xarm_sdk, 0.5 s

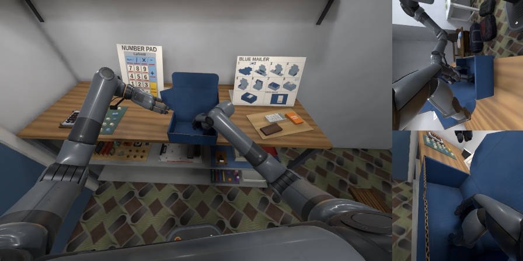R 599 -78 878, -3 5 -100, 77 63 1, 46, tips 16 15 123, 26 79 125, 6 77 124, -13 40 67. L 649 122 1024, 54 -49 -68, 66 75 -1, 78, tips 17 1 124, 28 -94 125, 6 -94 125, -13 -40 67. Base. Head -6 49. Camera 120 -6 1435, 65 -7 -76, -10 -100 0
right.set_servo_cartesian([599.2, -77.6, 878.4, 179.4, -3.4, 129.5])
right.set_gripper_position(409)
right.move_thumb(16.5, 15.0, 122.9)
right.move_index(26.4, 78.6, 124.7)
right.move_middle(5.6, 76.9, 123.6)
right.move_ring(-13.1, 40.0, 67.1)
left.set_servo_cartesian([648.5, 121.5, 1024.0, -178.9, 47.3, 139.1])
left.set_gripper_position(693)
left.move_thumb(16.8, 0.8, 123.7)
left.move_index(27.9, -93.6, 124.6)
left.move_middle(5.6, -94.4, 124.7)
left.move_ring(-13.1, -40.3, 66.9)
base.move(0.0, 0.0, 0.0)
head.move(-5.7, 49.4)

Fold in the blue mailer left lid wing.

right.set_servo_cartesian([598.2, -78.6, 857.6, 179.8, -4.1, 129.6])
right.set_gripper_position(420)
right.move_thumb(16.9, 14.6, 123.5)
right.move_index(26.4, 78.8, 124.8)
right.move_middle(5.6, 80.6, 125.4)
right.move_ring(-13.1, 40.0, 67.2)
left.set_servo_cartesian([716.3, 102.2, 1020.4, -179.6, 47.8, 133.3])
left.set_gripper_position(696)
left.move_thumb(17.0, 0.9, 123.6)
left.move_index(27.7, -93.8, 124.6)
left.move_middle(5.6, -94.2, 124.6)
left.move_ring(-13.2, -40.3, 67.0)
head.move(-5.9, 49.4)
